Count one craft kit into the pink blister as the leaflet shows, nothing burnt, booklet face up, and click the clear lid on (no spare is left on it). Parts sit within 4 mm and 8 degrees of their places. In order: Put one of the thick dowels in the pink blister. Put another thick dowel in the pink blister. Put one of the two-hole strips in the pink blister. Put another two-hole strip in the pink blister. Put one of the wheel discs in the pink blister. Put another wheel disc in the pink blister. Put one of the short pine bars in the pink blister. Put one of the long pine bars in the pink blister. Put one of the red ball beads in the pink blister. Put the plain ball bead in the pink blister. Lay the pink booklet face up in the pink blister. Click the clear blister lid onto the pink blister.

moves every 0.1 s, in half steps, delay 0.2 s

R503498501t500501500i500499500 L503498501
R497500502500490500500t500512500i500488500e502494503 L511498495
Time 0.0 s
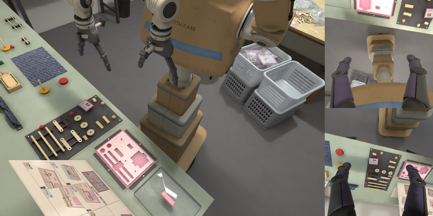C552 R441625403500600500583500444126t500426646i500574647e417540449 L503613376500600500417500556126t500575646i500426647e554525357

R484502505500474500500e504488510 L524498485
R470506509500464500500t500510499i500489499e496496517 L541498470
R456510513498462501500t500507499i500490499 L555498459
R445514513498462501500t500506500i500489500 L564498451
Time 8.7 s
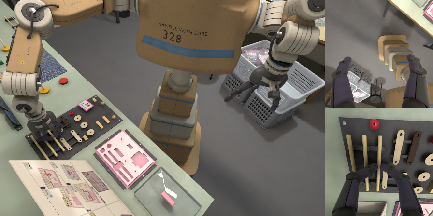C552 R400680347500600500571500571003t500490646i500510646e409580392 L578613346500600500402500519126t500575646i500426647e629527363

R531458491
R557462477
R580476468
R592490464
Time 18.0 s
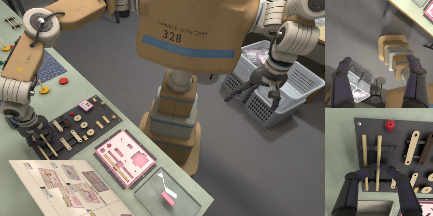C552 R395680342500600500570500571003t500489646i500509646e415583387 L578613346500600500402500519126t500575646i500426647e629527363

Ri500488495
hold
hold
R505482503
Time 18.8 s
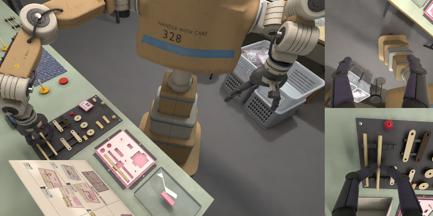C552 R396676341500600500570500571002t500490646i500509646e414581387 L578613346500600500402500519126t500575646i500426647e629527363

R592488480
R596496478
R596498480
R598496479
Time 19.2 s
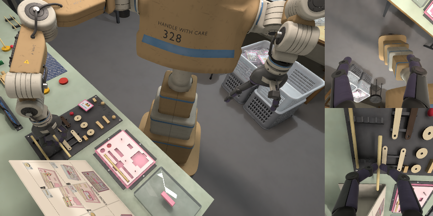C552 R416672336500600500570500571002t500490646i500509646e416577385 L578613346500600500402500519126t500575646i500426647e629527363

R598496479
R596496480
R594496478
R598498477500500498500
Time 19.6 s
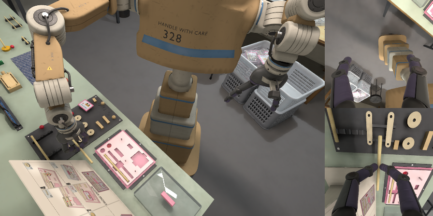C552 R436672331500600500570500571002t500490646i500509646e425578378 L578613346500600500402500519126t500575646i500426647e629527363

R596498480
R596498480
R590498479
R574512483
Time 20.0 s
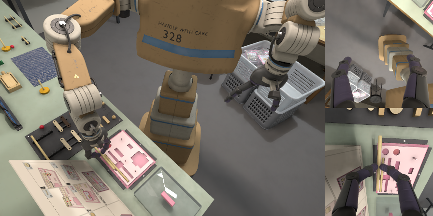C552 R457672325500600500570499571002t500490646i500509646e439580371 L578613346500600500402500519126t500575646i500426647e629527363

R553526490498500500500
R528528498
R508520501
hold
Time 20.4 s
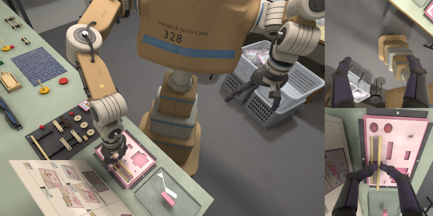C552 R470677322500600500570500571002t500490646i500509646e450584367 L579613345500600500402500519126t500575646i500426647e629527363

hold
hold
hold
hold
R497498505
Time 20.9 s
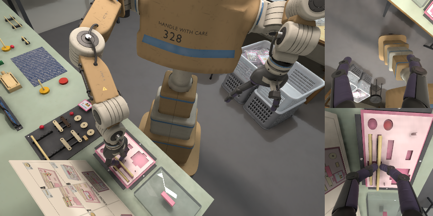C552 R470678322500600500570500571002t500490646i500509646e451585367 L579613346500600500402500519126t500575646i500426647e629527363

R495498505
hold
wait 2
R500502502
R498506502
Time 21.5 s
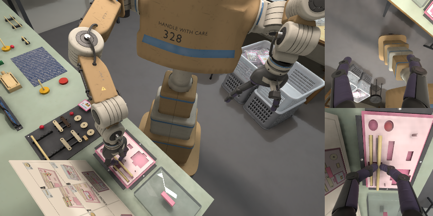C552 R469678322500600500570500571002t500490646i500509646e450585368 L579613346500600500402500519126t500575646i500426647e629527363

R499506504502500500500
R499506504
hold
hold
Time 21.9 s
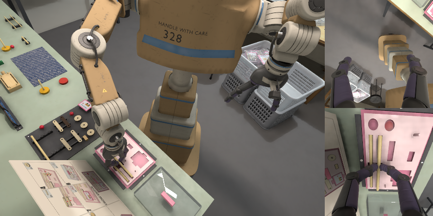C552 R469680322500600501570499571002t500490646i500509646e452586367 L579613346500600500402500519126t500575646i500426647e629527363

hold
Rt500505498i500492497
Rt500501500i500499500
Rt500498500i500502500
Rt500496500i500504500
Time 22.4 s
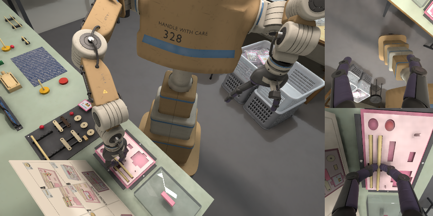C552 R469680322500600501570499571002t500490646i500509647e452586367 L579613346500600500402500519126t500575646i500426647e629527363

hold
Ri500503500
hold
Rt500499500
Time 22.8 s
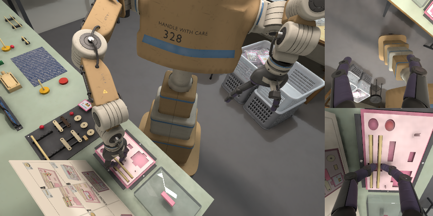C552 R469680322500600501570499571010t500486646i500513647e452586367 L579613346500600500402500519126t500575646i500426647e629527363

Ri500501500
hold
hold
R499480504t500497500i500503500
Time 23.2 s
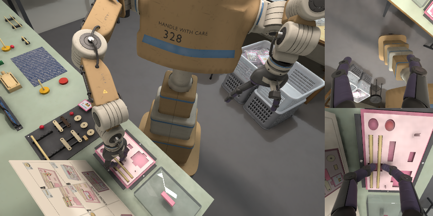C552 R469680322500600501570499571012t500485646i500514647e452586367 L579613346500600500402500519126t500575646i500426647e629527363

R495464507
R473458520i500503500e457464508
R445462537e428468517
R422478548500500500500e412478533
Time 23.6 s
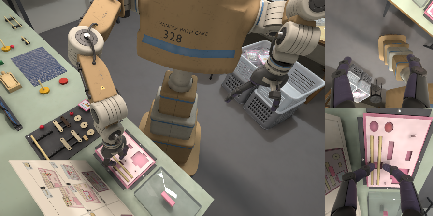C552 R468676323500600500570500571017t500483646i500516647e450584367 L579613345500600500402500519126t500575646i500426647e629527363

R409490554e409492540
R406498559e414496547
R406500559e421492554
R405498557
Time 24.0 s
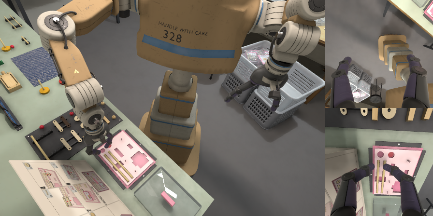C552 R451672333500600500570500571019t500482646i500518647e431578374 L578613346500600500402500519126t500575646i500426647e629527363

R407496556
R419498551
R435500540
R457504527
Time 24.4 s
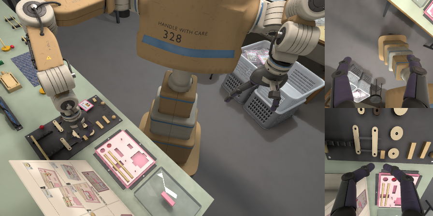C552 R429672346500600500570500571019t500482646i500518647e411577390 L578613346500600500402500519126t500575646i500426647e629527363

R478506515
hold
R500498502
hold
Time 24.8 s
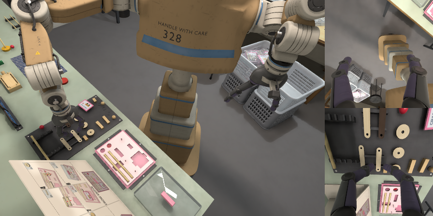C552 R422674349500600500570500571019t500482646i500518647e408577394 L578613346500600500402500519126t500575646i500426647e629527363

hold
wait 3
R504498499
hold
hold
